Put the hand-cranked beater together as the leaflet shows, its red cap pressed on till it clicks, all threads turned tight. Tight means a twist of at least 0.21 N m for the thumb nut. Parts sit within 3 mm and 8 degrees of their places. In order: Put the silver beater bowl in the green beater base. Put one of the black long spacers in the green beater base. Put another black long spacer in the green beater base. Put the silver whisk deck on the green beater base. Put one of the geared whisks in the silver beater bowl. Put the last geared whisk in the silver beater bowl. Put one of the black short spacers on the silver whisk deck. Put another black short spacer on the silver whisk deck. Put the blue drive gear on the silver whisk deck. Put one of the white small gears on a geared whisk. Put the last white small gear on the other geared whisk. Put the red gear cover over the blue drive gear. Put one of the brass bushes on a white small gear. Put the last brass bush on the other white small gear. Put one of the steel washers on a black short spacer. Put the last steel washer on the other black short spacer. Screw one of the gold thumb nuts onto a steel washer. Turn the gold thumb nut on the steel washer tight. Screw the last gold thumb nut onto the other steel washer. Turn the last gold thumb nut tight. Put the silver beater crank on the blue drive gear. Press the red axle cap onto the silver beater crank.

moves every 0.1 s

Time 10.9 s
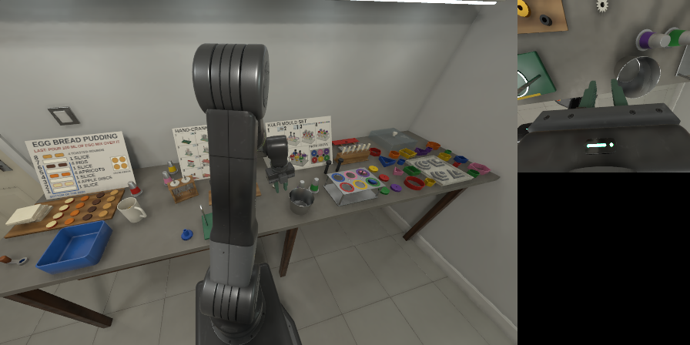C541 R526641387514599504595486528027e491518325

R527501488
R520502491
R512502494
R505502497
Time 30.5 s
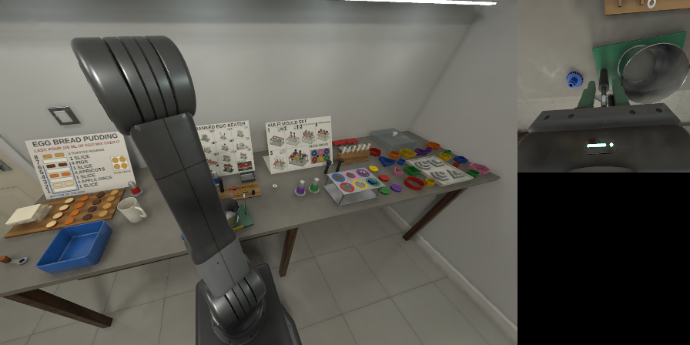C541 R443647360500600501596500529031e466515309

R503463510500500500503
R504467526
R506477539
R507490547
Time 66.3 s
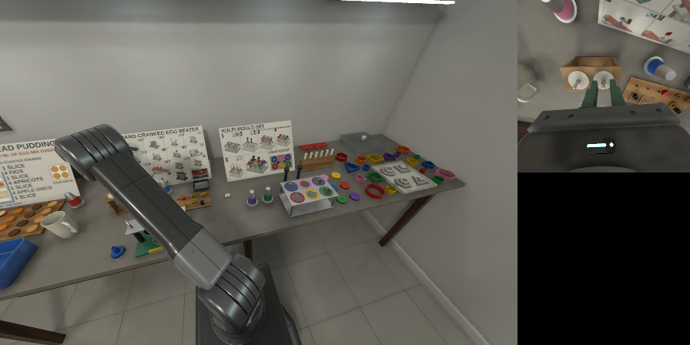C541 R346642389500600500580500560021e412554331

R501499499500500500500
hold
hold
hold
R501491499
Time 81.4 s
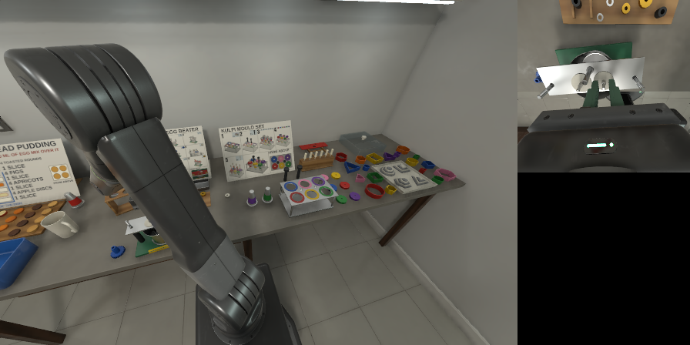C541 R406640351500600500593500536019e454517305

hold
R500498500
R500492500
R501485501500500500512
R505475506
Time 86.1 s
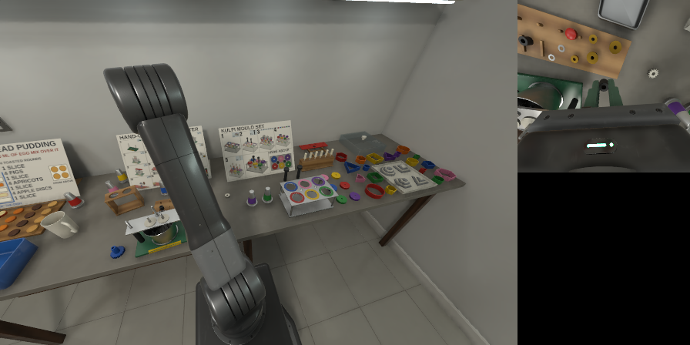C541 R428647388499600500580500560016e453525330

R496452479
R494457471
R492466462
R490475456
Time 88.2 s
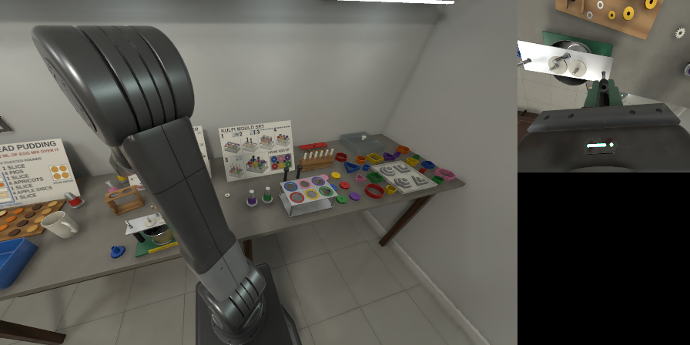C541 R421631357500600500580501560016e466513302

R500509500
R501506499
hold
hold
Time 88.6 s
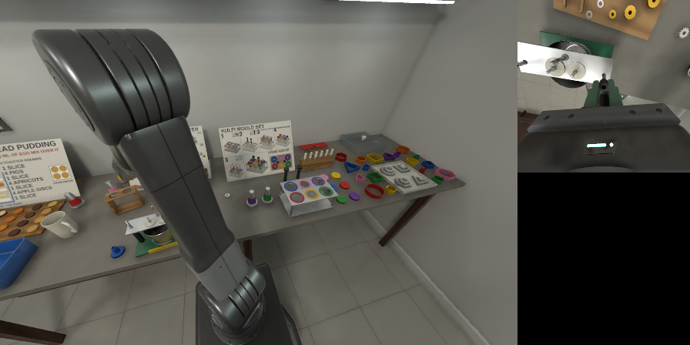C541 R421633357500600500580501560016e465514303

hold
R501505500
R501512500
R500518500
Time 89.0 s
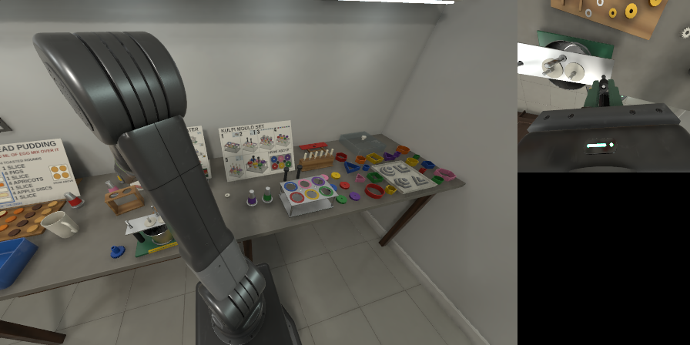C541 R421637357500600500580501560016e463514304

R500519500
R501516500
R501510500
hold
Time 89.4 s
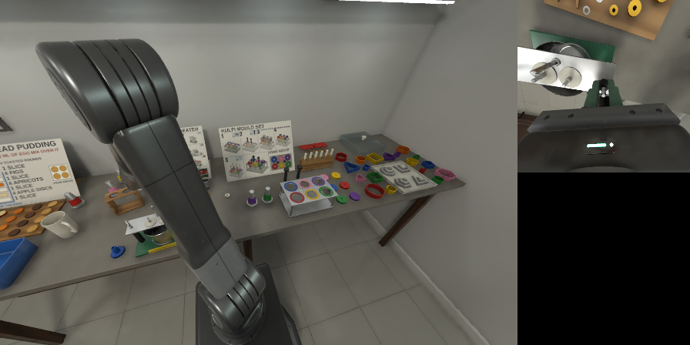C541 R421643357500600499580501560016e459516308

hold
hold
R500500499500500500516
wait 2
R501500500
hold
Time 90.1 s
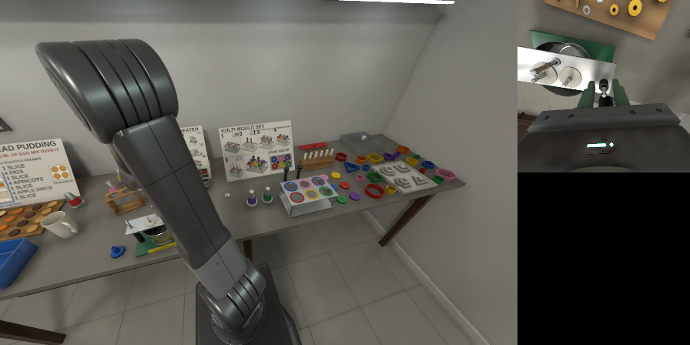C541 R421643357500600499580501560032e459516308

hold
R500496500
R500489500
R493482505500502500500
R480479514500506500500
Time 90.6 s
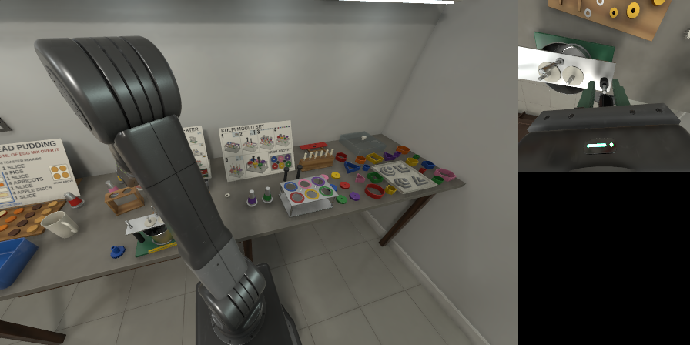C541 R421640357500600500581501559032e461515306

R467484523500509500500
R459493528500511500500
R455500530500512500500
R455506530500512500500
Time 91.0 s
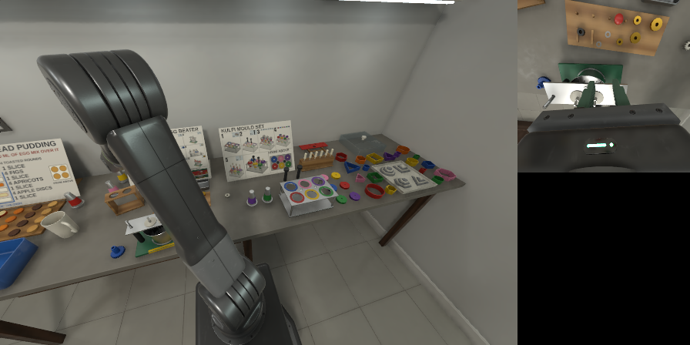C541 R405635367500600500588500547032e450520313

R458514528500511500500
R462523526501510500500
R469531521501508501500
R479538514500506501500
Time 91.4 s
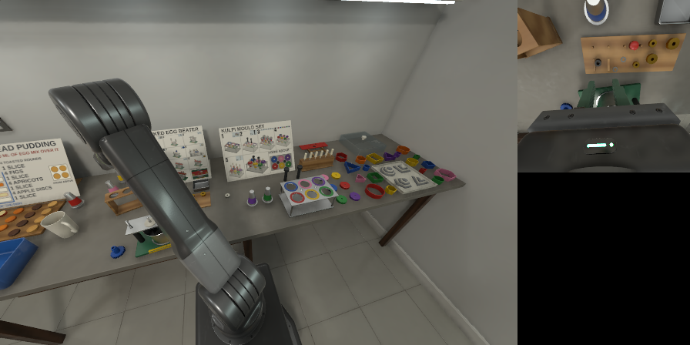C541 R387642379501600500595499532032e435531324

R489536508
R496526503501501501500
R500514500
hold
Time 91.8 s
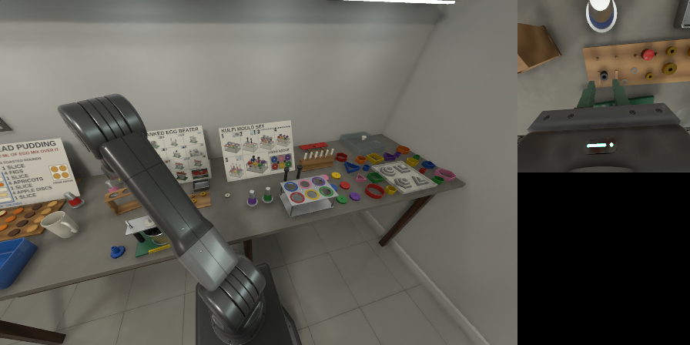C541 R382656382500600500596500528032e428538328

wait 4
R502499499
hold
hold
hold
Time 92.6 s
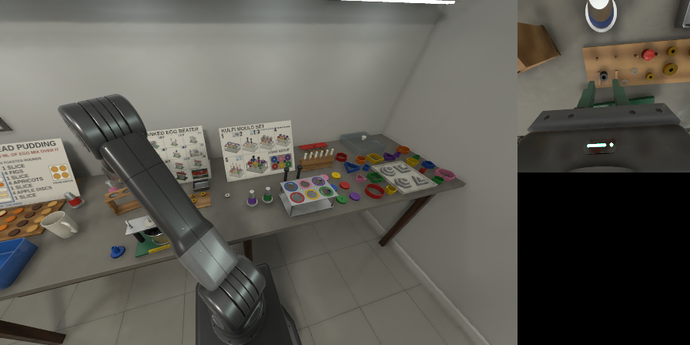C541 R383657382500600500596500528032e428537329

R501504499
R501510499
R501517499
R501520499
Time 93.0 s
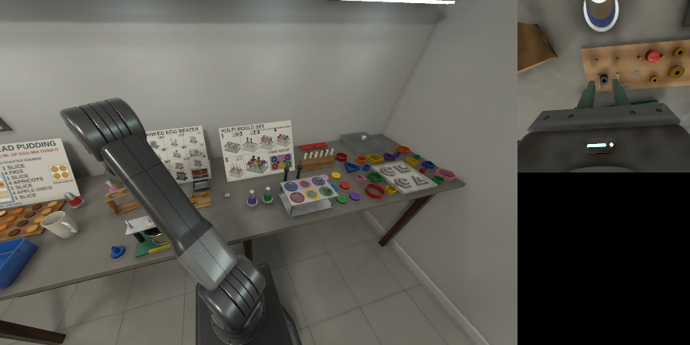C541 R382663382500600500596500528032e426540330

R501517499
R501511499
R502507499
R501504499
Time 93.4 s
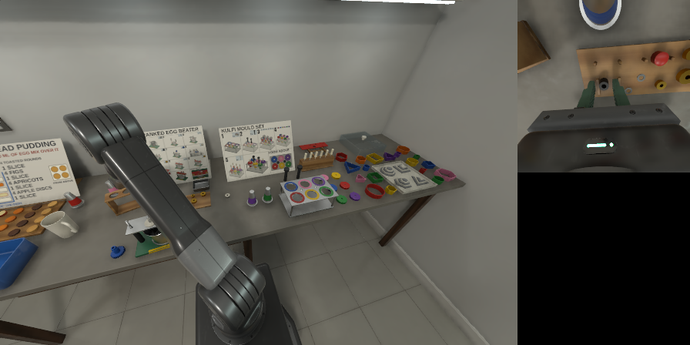C541 R383667382500600500596500528032e424542332

hold
hold
R501499500500500500468
hold
hold
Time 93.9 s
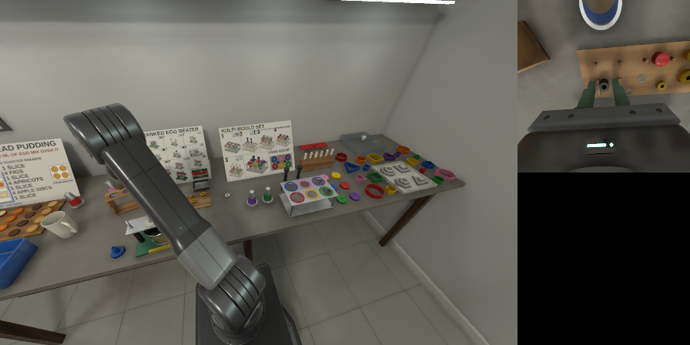C541 R382668382500600500596500528023e424543332

hold
hold
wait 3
R501493499
R501485499
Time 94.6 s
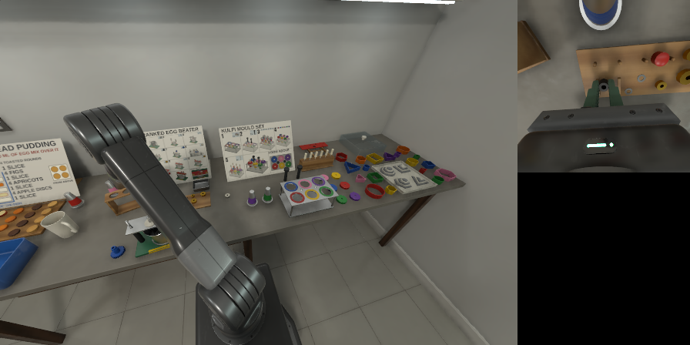C541 R383667382500600500596500528016e424542331

R501472498
R501461497
R501454494
R501453489
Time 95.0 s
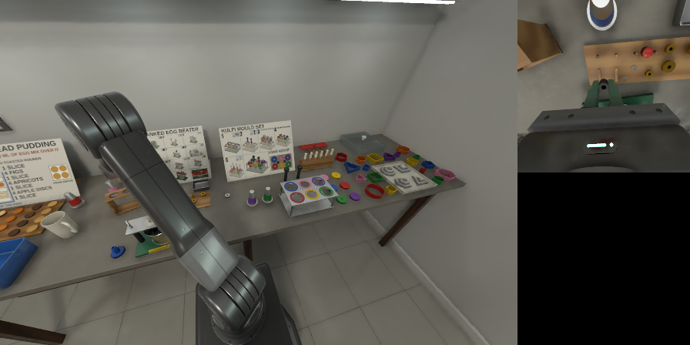C541 R382652381500600500596500528016e430535326

R500454481
R500457474
R499464466
R499472460
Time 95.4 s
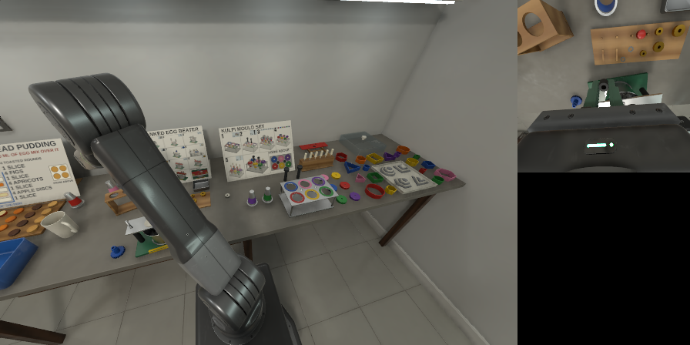C541 R382634370500600500596500528016e439526316

R498480455
R498487453
R498494453
R499499458
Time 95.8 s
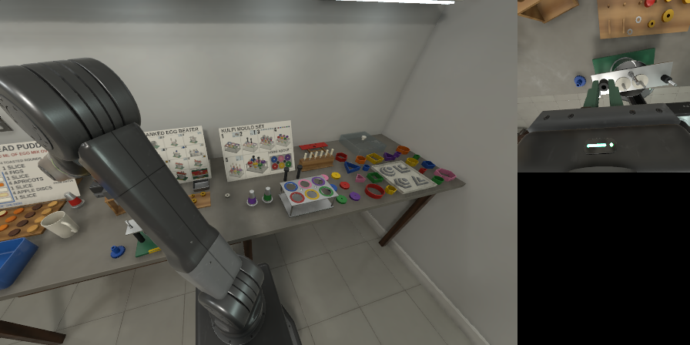C541 R381628350500600501596500528016e445520304

R500501470
R500502482
R501502492
hold
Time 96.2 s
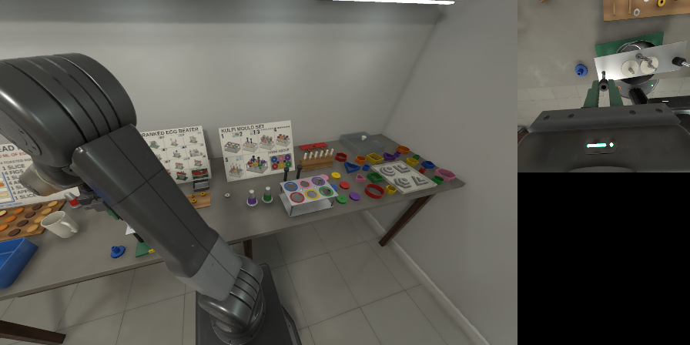C541 R381629341500600500596500528016e447519301

R501499500
hold
hold
hold
R501504500
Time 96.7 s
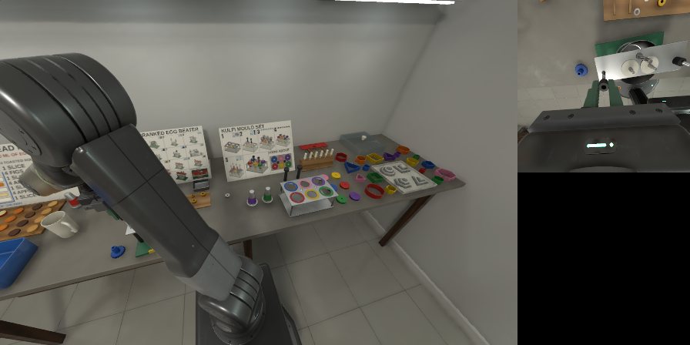C541 R381629341500600500596500528016e447519301

R502508500
R502510500
R501509500
R501505500
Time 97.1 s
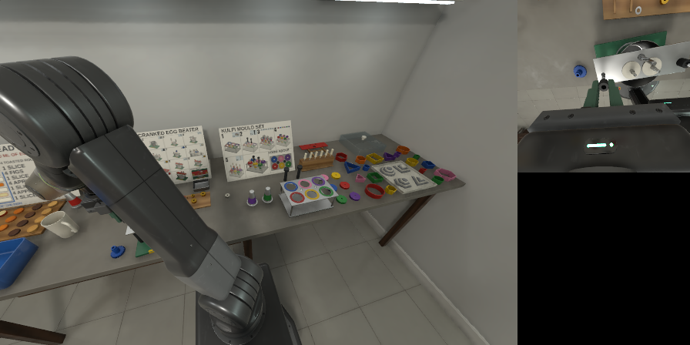C541 R381633341500600500596500528016e444520301

hold
hold
hold
R501506499
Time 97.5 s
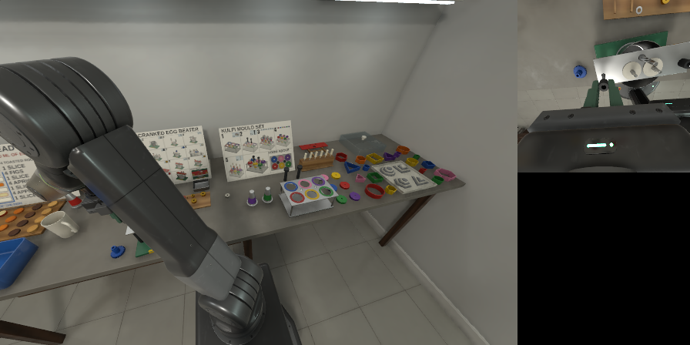C541 R381633341500600500596500528016e444520301

R501512499
R501517500
R501519500
R501516500
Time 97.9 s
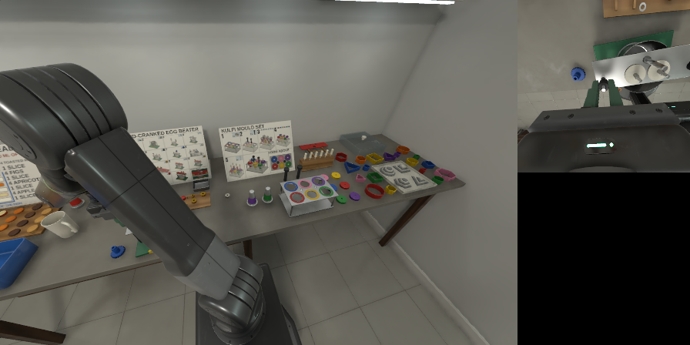C541 R381640341500600500596500528016e440522303

R501510500
R501504500
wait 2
R501500500500500500515
hold
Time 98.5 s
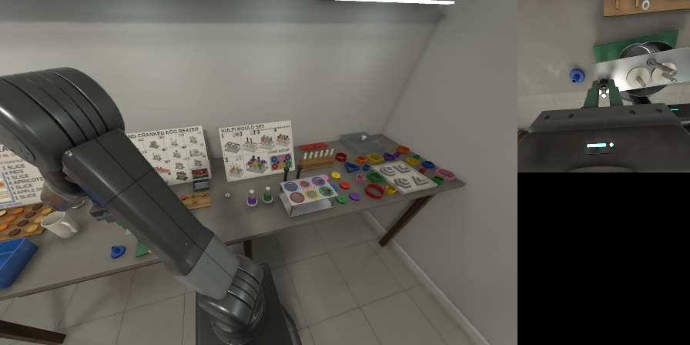C541 R381643341500600500596500528016e439523303

hold
hold
hold
hold
R501495499
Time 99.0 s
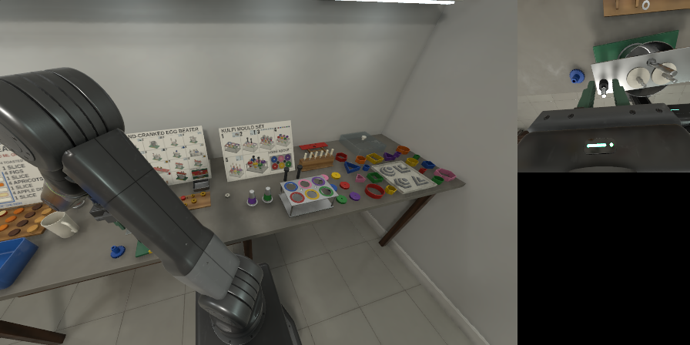C541 R381643341500600500596500528031e439523303

R501488499
R499479498500504500500
R494471496500509500503
R490472494500513500500
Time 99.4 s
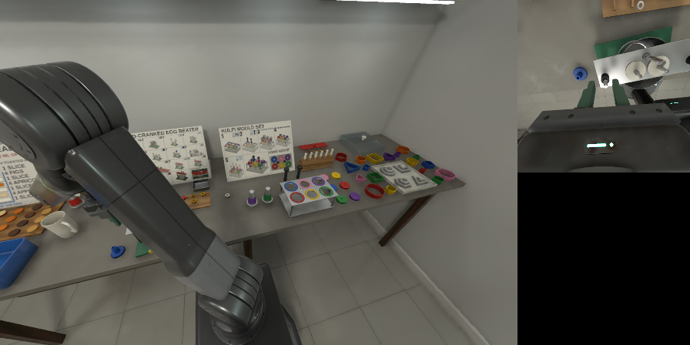C541 R379635340500600500598500522031e443521301

R488480493500516500500
R487490492500518500500
R486496492500519500500
R487500492500519500500
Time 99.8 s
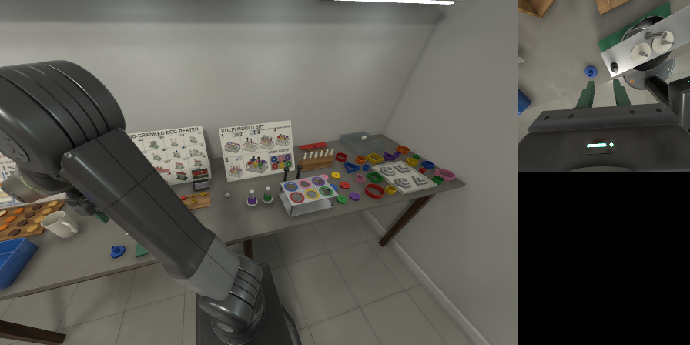C541 R373629337500600500600500496034e442521300

R487502492500518500500
R487505492500518501500
R487509492500519501500
R487515492500518500500
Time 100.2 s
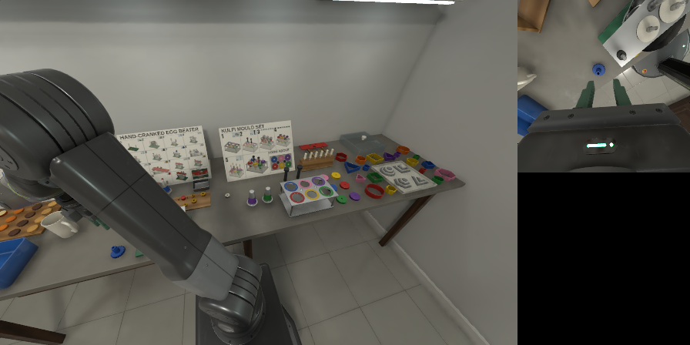C541 R367632333500600500595500468034e437523299

R487522492500518500500
R489531493500516500500
R492538495500511501500
R495536497500507501500
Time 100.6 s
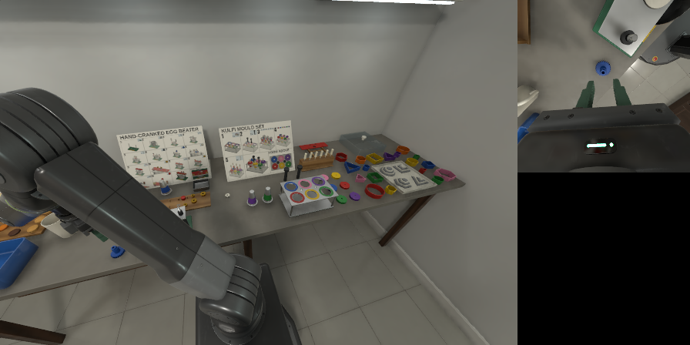C541 R363643330501600500586500448034e428528299

R499526498
R501514499
R502505500
R501500500
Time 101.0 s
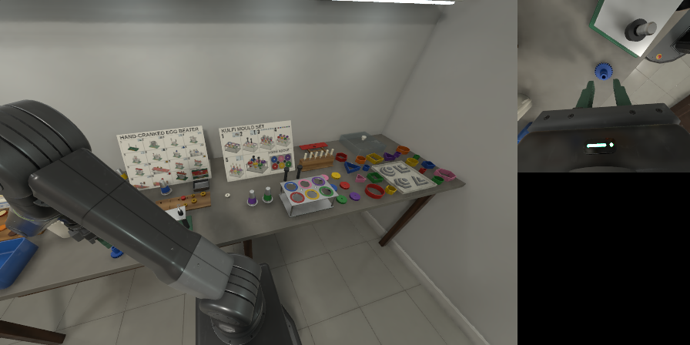C541 R362653330500600500583500445034e423532300

hold
hold
R501508500
R501517499
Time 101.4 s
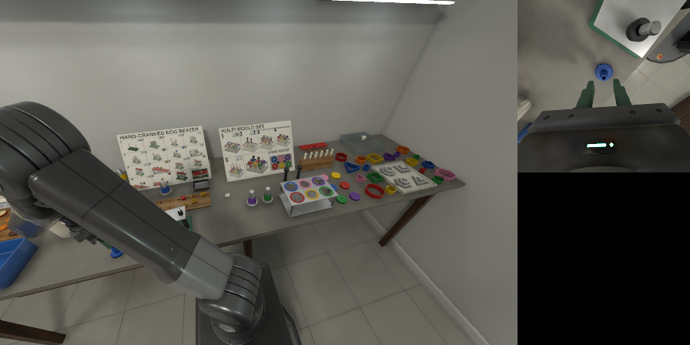C541 R362655330500600500583500445034e422532300

R501523499
R501524499
R502522500
R502518500
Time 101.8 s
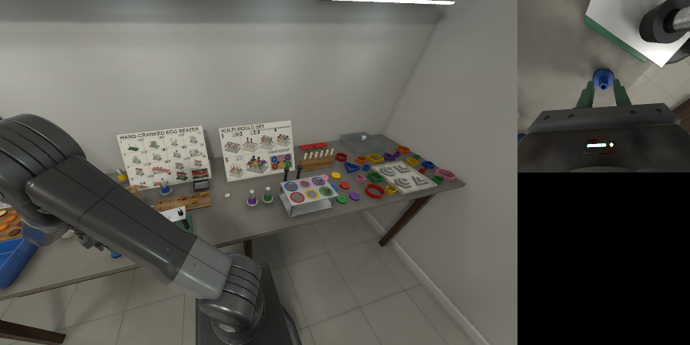C541 R362665330500600500583500445034e417537301

R501512500
R501507500
hold
R501500500
R501499500500500500465
hold
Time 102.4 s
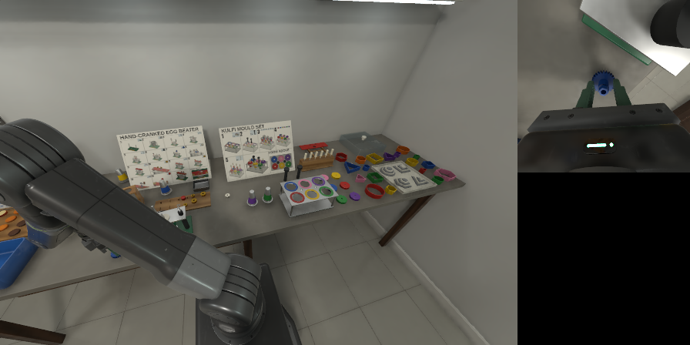C541 R362668330500600500583500445034e415539302

hold
hold
hold
hold
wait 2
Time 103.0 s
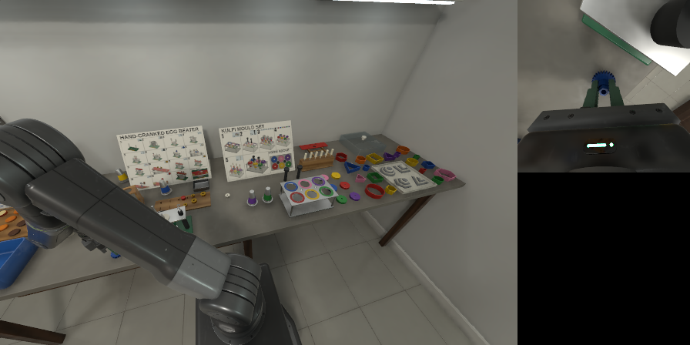C541 R362668330500600500583500445018e415539302

R501492499
R501482499
R501468500
R503456502
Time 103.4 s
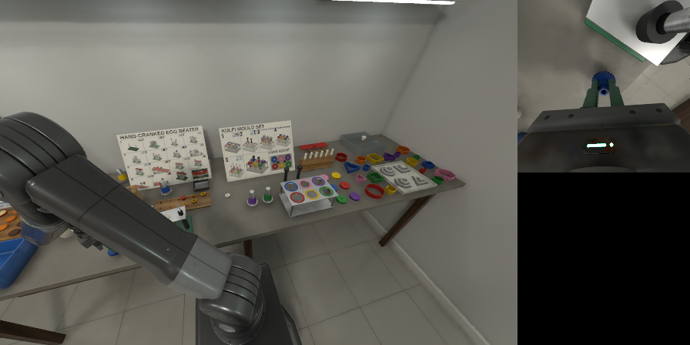C541 R362661329500600500583500445018e419535301

R507449504500499500500
R511447506500498500500
R517449510500496500500
R523453515500495499500
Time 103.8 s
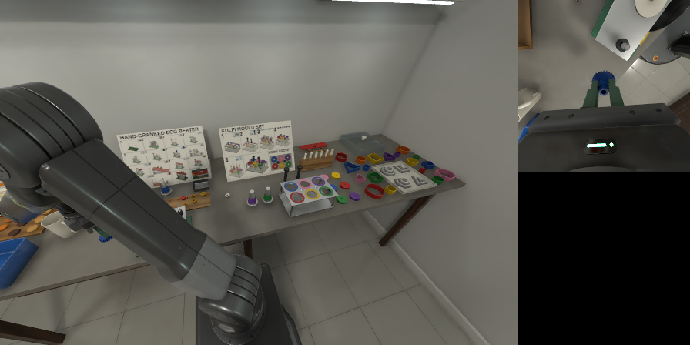C541 R366639333499600500585501448018e434525300

R530460520500493499500
R536468523500492500500
R542477526500491500500
R544485528500490499500
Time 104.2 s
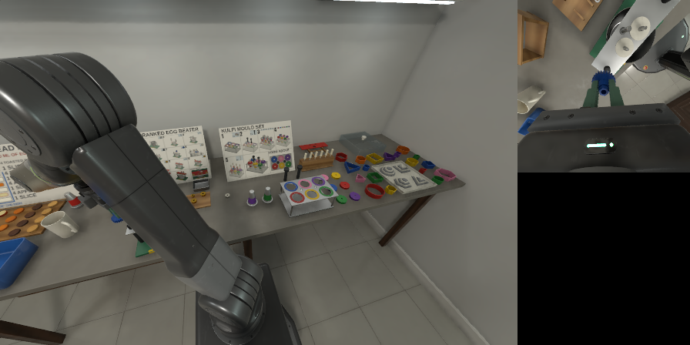C541 R381624343499600500591501458018e449518301

R544493528500490499500
R540498525500491500500
R530501519501494500500
R519502511501496499500
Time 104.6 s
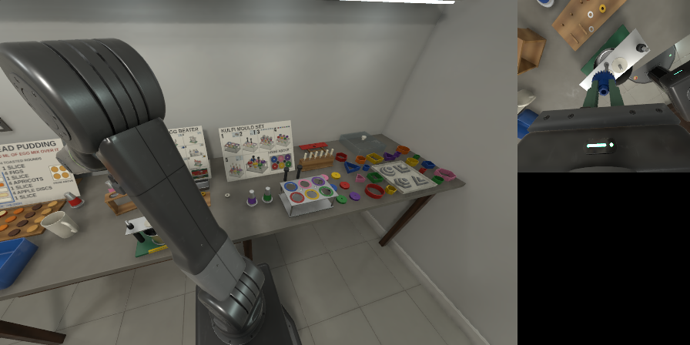C541 R397623353499600500595501470018e457515302

R508502505
R503501501
hold
hold
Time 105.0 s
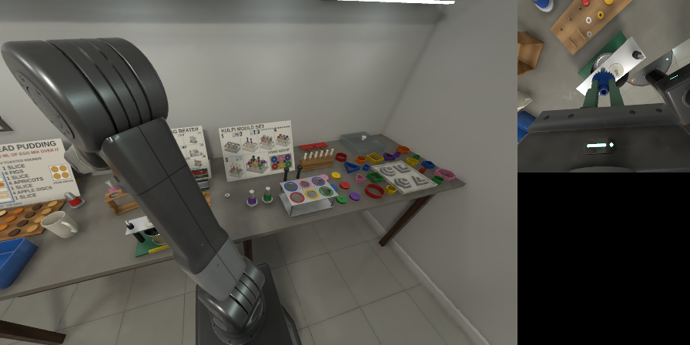C541 R399623355500600500596500472018e457515303

R501504500
R501508500
R500510500
R500508500
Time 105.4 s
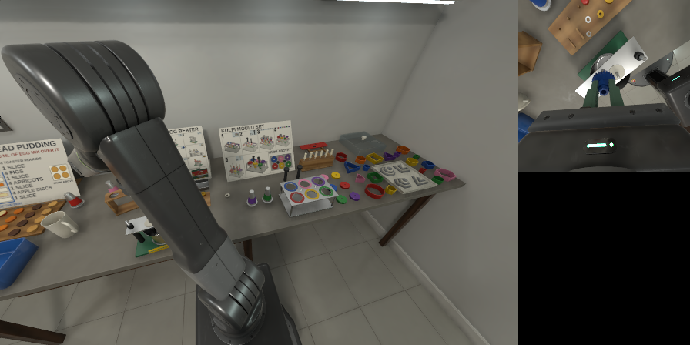C541 R399627355501600500596500472018e456516304

R501505500
hold
hold
hold
R501507500
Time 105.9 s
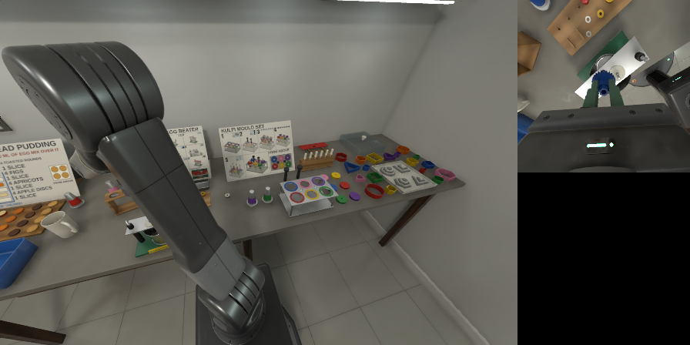C541 R399628355500600500596500472018e455516304

R501516500
R501523499
R501524499
R501519500
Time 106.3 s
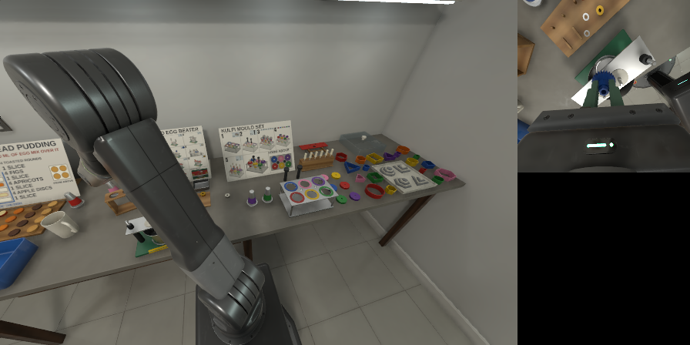C541 R399636355501600500596500472018e450518307

R501512500
hold
R501501499
hold
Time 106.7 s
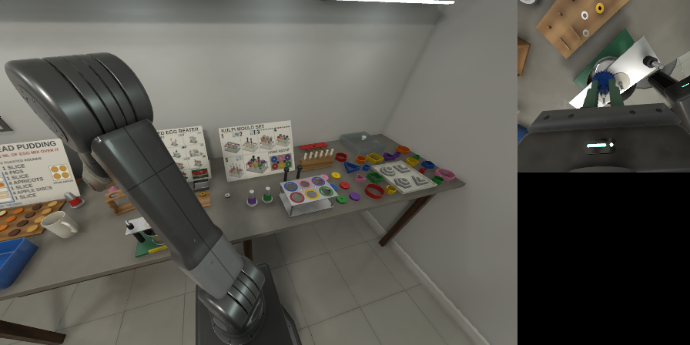C541 R399640355500600500596500472018e448519308

hold
R501500500500500501514
hold
hold
hold
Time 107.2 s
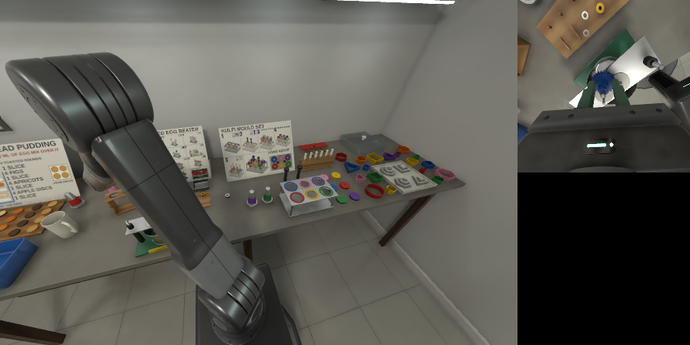C541 R399640355500600500596500472032e449519308

R501498499
R501492499
R501483500500499500500
R504470503500497500500
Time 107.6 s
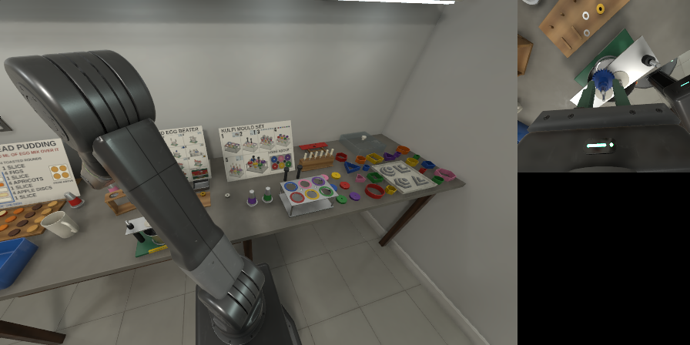C541 R399637355500600500596500472032e451518307

R509461507500492500508
R523467517500480500500
R535478527500469500500
R542490533500462500500
